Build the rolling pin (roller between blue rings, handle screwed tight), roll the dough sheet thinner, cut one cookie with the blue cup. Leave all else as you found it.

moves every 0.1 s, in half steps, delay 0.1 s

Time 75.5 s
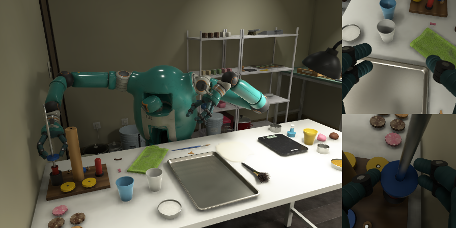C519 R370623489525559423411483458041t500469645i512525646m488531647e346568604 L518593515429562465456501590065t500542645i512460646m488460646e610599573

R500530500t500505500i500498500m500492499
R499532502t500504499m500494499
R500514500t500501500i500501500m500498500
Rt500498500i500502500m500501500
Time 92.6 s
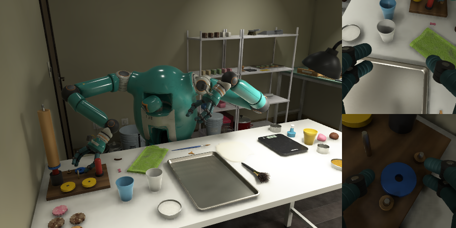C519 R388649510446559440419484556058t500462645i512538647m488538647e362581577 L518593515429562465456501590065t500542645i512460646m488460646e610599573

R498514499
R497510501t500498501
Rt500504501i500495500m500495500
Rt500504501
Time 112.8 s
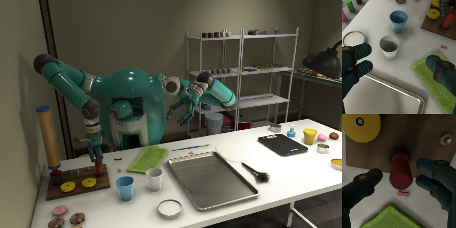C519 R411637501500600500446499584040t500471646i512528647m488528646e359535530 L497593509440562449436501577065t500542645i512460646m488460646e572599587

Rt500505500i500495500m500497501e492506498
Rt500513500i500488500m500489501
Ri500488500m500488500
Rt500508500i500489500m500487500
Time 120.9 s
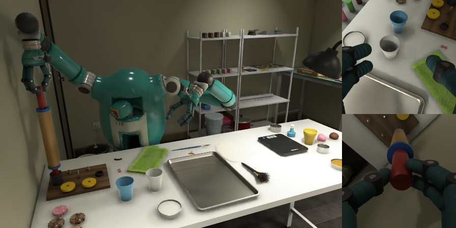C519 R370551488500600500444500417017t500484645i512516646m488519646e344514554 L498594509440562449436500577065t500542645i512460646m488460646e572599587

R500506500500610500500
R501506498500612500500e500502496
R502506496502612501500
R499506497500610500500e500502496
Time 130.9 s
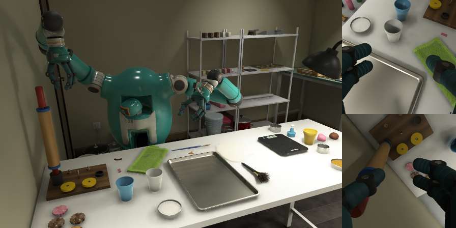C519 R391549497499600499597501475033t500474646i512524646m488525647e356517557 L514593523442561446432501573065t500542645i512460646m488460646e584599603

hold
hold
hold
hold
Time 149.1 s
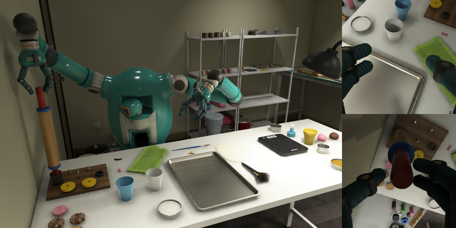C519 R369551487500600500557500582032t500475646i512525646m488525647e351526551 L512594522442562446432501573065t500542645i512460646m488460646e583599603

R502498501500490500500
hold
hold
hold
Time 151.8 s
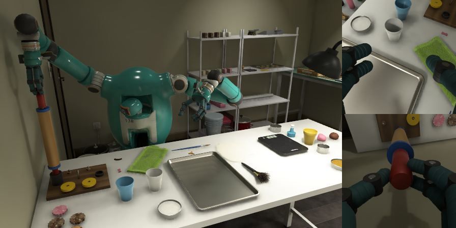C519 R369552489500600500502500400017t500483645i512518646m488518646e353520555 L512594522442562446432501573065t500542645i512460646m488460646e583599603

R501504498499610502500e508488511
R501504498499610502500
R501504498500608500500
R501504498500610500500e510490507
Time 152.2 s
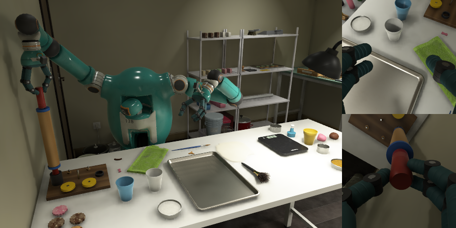C519 R370552488500600500427500431017t500483645i512518646m488518646e354518556 L512594522442562446432501573065t500542645i512460646m488460646e583599603

R499504497500610500500e504496505
R499504497500608500500
R499504497500610500500
R499504497499602502500t500510496i500492497m500491497e499502497
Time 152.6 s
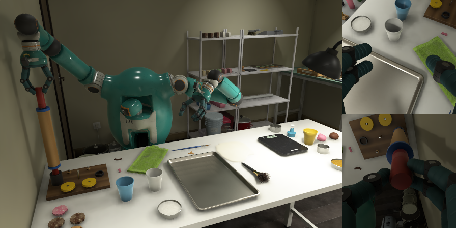C519 R370552488500600500400500507017t500483645i512518646m488518646e356517557 L512594522442562446432501573065t500542645i512460646m488460646e583599603

R499504497499564502500t500504499i500497499m500497499
Rt500499500i500501500m500501500
R498504499500504500500t500498500i500502500m500502500
Rt500497500i500503500m500503500
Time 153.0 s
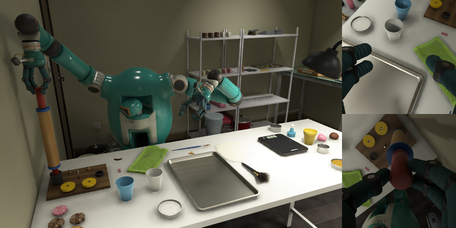C519 R370552488500600500406500535021t500481645i512519646m488520646e355518556 L512594522442562446432501573065t500542645i512460646m488460646e583599603

Rt500496500i500504500m500504500
hold
Ri500502500m500502500
Rt500498500
Rt500498500i500501500
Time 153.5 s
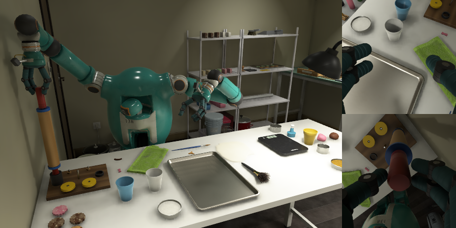C519 R369552488500600500406500535030t500476645i512523646m488523646e355518556 L512594522442562446432501573065t500542645i512460646m488460646e583599603

Rt500498500m500501500
hold
Ri500501501
R501500498500492500500t500499501
R502500501500454500500
R501500503500414500500
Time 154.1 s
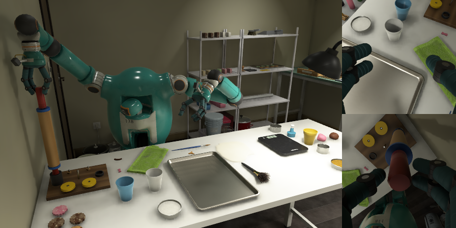C519 R370552488500600500402500520032t500475646i512524647m488524646e355518556 L512594522442562446432501573065t500542645i512460646m488460646e583599603

R499500502502394501500e494508495
R499500502502392501500
R501500503501392498500
R499502502501390498500e494506495
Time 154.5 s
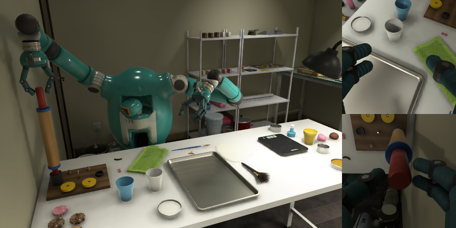C519 R370552488500600500424500435032t500474646i512524647m488524646e352520555 L512594522442562446432501573065t500542645i512460646m488460646e583599603

R497500501502390501500
R499498502500390500500
R497498501501392498500
R496500500502392501500e496510495
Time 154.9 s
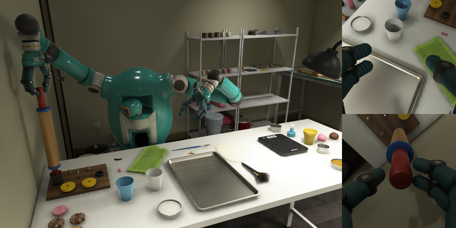C519 R369552488500600500487500401032t500474646i512524647m488524646e351523554 L512594522442562446432501573065t500542645i512460646m488460646e583599603

R498500499500392500500
R500500500500390500500e496506498
R498502499502390501500
R498500499502392501500
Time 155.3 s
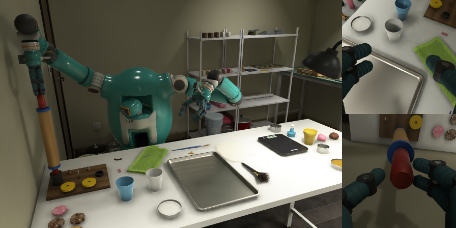C519 R369552488500600500564500424032t500474646i512524647m488524646e350524553 L512594522442562446432501573065t500542645i512460646m488460646e583599603

R497500496500392500500e499506493
R499500497501390498500
R501498498501390498500
R501500498500392500500e501504494
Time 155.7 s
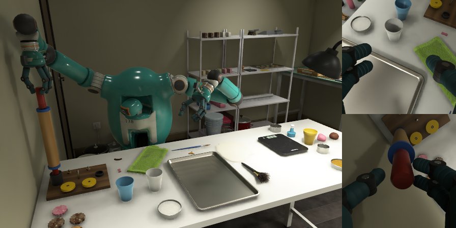C519 R368552488500600500600500496032t500474646i512524647m488524646e350526551 L512594522442562446432501573065t500542645i512460646m488460646e583599603

R499500497500392500500e504496502
R501498498500390500500
R504498497500390500500e504502497
R502502496500398500500
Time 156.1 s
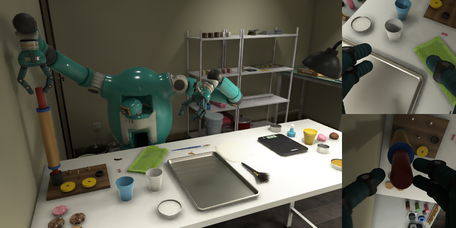C519 R369551487500600500563500578032t500474646i512524647m488524646e351526551 L512594522442562446432501573065t500542645i512460646m488460646e583599603

R501500498500438500500
R500500500500478500500
hold
hold
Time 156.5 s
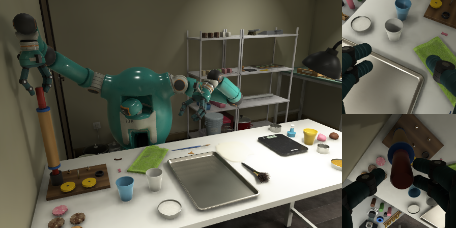C519 R369551487500600500548500588032t500474646i512524647m488524646e351527550 L512594522442562446432501573065t500542645i512460646m488460646e583599603

Rt500505500i500495500m500497501
Rt500511500i500489500m500489501
Rt500505499i500496499m500498500
Rt500503500i500497500m500497500
Rt500505499i500497499m500496499
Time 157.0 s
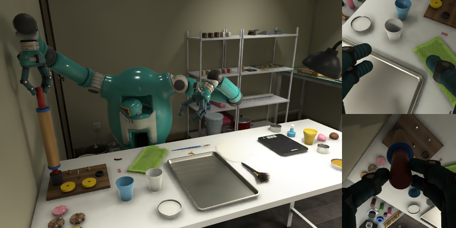C519 R369551487500600500548500588020t500481646i512518647m488519647e351527550 L512594522442562446432501573065t500542645i512460646m488460646e583599603

Rt500511496i500491497m500491497
Rt500516493i500487495m500486495
Rt500517493i500486495m500486495
hold
R500502500
R500506500500508500500
R499506502500546500500e496494507
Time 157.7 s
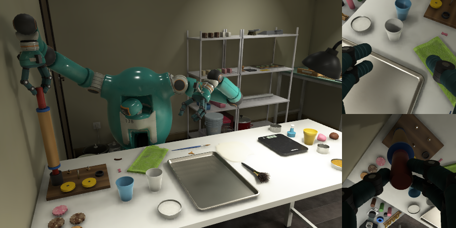C519 R369552487500600500550500587017t500483645i512517646m488518646e350527551 L512593522442562446432501573065t500542645i512460646m488460646e583599603

R497506501500588500500
R497506501500606500500
R497504501502610501500e502492505
R497504501502610501500
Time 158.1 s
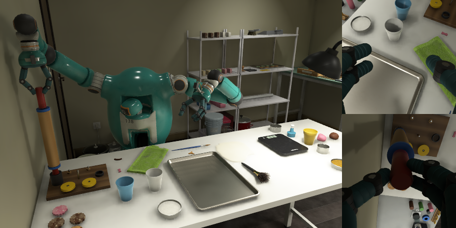C519 R368552488500600500595500532017t500483645i512517646m488518646e350525552 L512594522442562446432501573065t500542645i512460646m488460646e583599603

R500504500499612502500
R499504502499612502500e498490508
R499504502500610500500
R500504500500610500500
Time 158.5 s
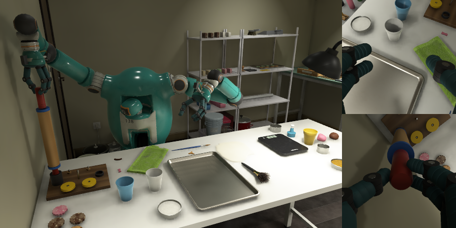C519 R368552488500600500587500451017t500483645i512517646m488518646e350524553 L512593522442561446432501573065t500542645i512460646m488460646e583599603

R502504501500610500500e503488508
R502504501500610500500 Le499506497
R502504501500610500500
R500504500500610500500e506490505
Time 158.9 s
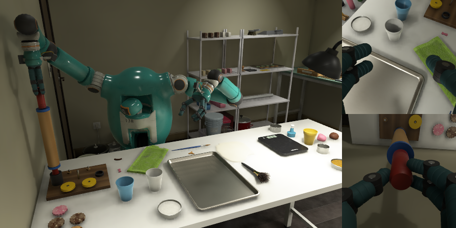C519 R369552489500600500512500401017t500483645i512517646m488518646e351522554 L512594522442562446432501573065t500542645i512460646m488460646e583600603

R501504498499610502500
R501504498499610502500
R501504498500610500500e507490508
R501504498500608500500
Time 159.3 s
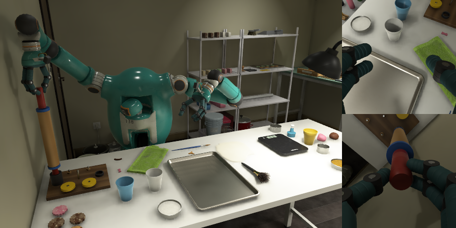C519 R370552488500600500435500424017t500483645i512517646m488518646e353519556 L512593522442562446432501573065t500542645i512460646m488460646e583599603

R501504498500608500500
R501504498500610500500e510490503
R499504497500610500500
R499504497499610502500
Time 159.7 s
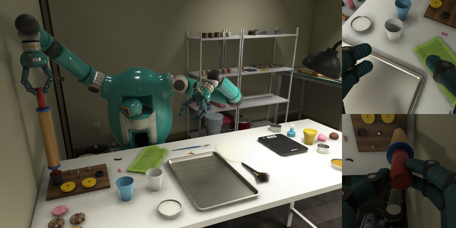C519 R370552488500600500400500497017t500483645i512517646m488518646e355517557 L512594522442562446432501573065t500542645i512460646m488460646e583599603

R499504497499602502500t500512495i500491497m500490496e500502496
R499504497500564500500t500504499i500497499m500496499
Rt500499500i500501500m500501500
R498504499500504500500t500498500i500502500m500502500
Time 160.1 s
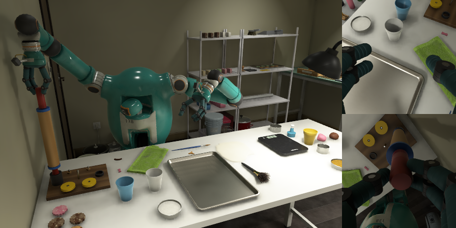C519 R370552488500600500406500535020t500481646i512518646m488519647e355517556 L512594522442562446432501573065t500542645i512460646m488460646e583599603

Rt500497500i500503500m500503500
Rt500496500i500504500m500504500
Rt500494500i500506500m500505500
Ri500504500
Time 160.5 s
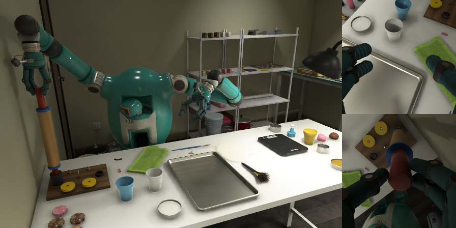C519 R370553488500600500406500535029t500476646i512523646m488523647e355518556 L512593522442562446432501573065t500542645i512460646m488460646e583599603

Rt500497500m500502500
hold
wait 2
R500500500500454500500
R502500501500408500500
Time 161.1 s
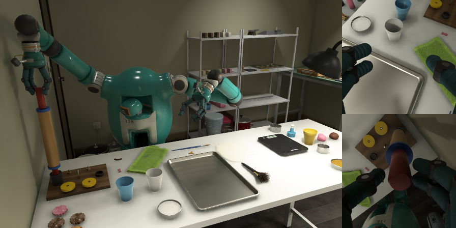C519 R370553488500600500405500531033t500474646i512524646m488524647e355518556 L512593522442562446432501573065t500542645i512460646m488460646e583599603

R499500502500392500500e490508497
R498500504502392501500
R499498502502390501500
R499500502501390498500e492508498
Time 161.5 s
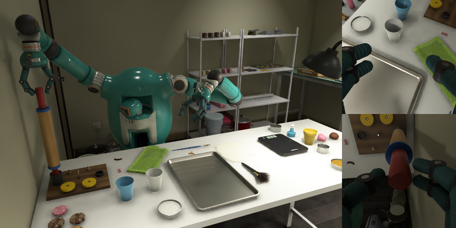C519 R370552488500600500418500443033t500474646i512524646m488524647e353520555 L512594522442562446432501573065t500542645i512460646m488460646e583599603

R497500501501390498500
R497500501500392500500
R497500501500392500500
R498500499502392501500e499506497
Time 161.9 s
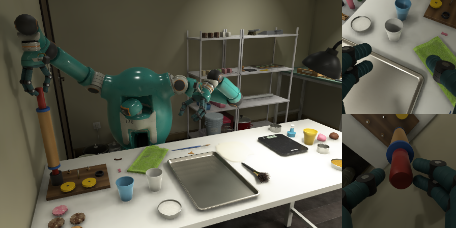C519 R369552488500600500476500403033t500474646i512524646m488524647e350523554 L512594522442562446432501573065t500542645i512460646m488460646e583599603

R498500499502390501500
R500498500501390498500
R498502499501390498500
R498500499500392500500e498504495
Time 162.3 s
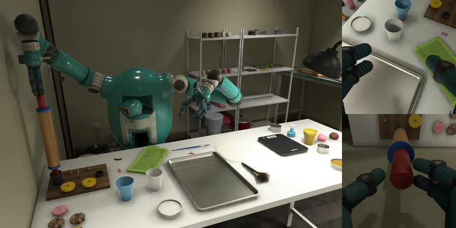C519 R369552488501600500565500424033t500474646i512524646m488524647e350525553 L512594522442562446432501573065t500542645i512460646m488460646e583599603

R499500497500392500500
R499498497500390500500
R499500497500390500500e501508489
R499500497500392500500
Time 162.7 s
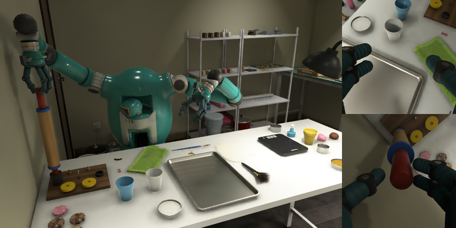C519 R368552488500600500599500485033t500474646i512524646m488524647e350526552 L512594522442562446432501573065t500542645i512460646m488460646e583599603

R501500498500390500500e503498499
R501500498502390501500e509492500
R504496497500390500500
R504500497500398500500
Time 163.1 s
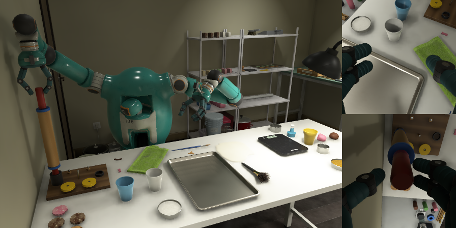C519 R368551487500600500577500563033t500474646i512524646m488524647e351526551 L512593522442562446432501573065t500542645i512460646m488460646e583599603

R501502498500438500500
R500500500500478500500
hold
hold
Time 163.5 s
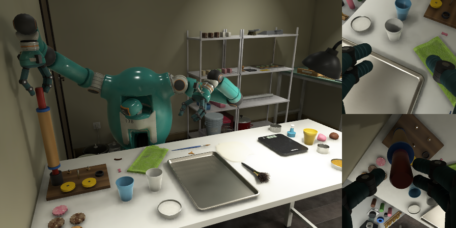C519 R369551487500600500548500588033t500474646i512524646m488524647e350527550 L512594522442562446432501573065t500542645i512460646m488460646e583599603

Rt500504500i500496500m500496500
Rt500511500i500489500m500489500
Rt500505499i500497500m500497500
Rt500502500i500498500m500498500
Rt500503499i500498499m500497499
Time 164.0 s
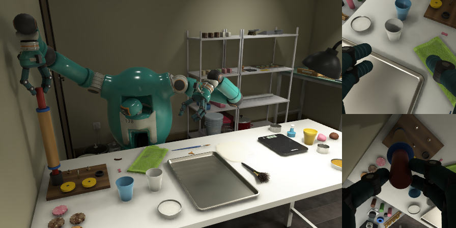C519 R369552487500600500548500588020t500481645i512518646m488519647e350527550 L512594522442562446432501573065t500542645i512460646m488460646e583599603

Rt500510497i500492498m500492498
Rt500516494i500488496m500487496
Rt500516494i500487496m500487496
hold
R500504500
R500506500500508500500
R497506501500546500500e497494505
